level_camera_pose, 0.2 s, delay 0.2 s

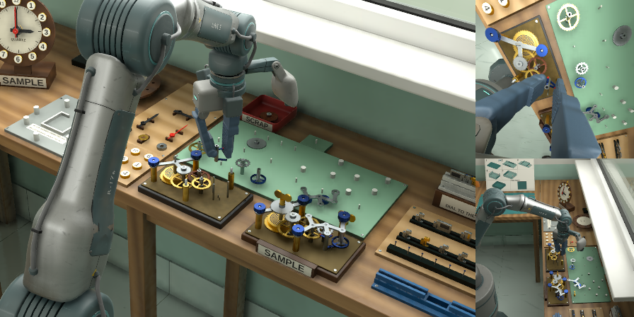R 15 849 1273, 0 100 0, 94 0 34, 17. Base. Camera 934, 3 56 83, 100 -5 0
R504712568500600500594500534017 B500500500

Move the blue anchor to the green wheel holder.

R506720584500600500596500529011
